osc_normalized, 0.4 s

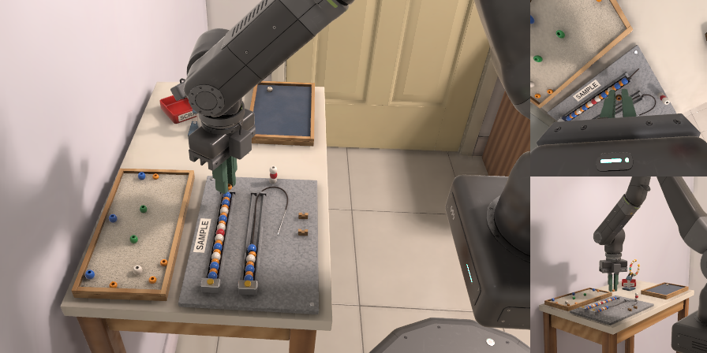R 558 -71 56, 1 0 -100, -51 -86 -1, 11. Base. Camera 443 575 637, 6 -75 -66, -100 -7 0

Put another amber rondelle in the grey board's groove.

[-0.346, -0.342, 0.040, 0.008, 0.005, -0.539, 0.86, 0.000, 0.000, 0.000]
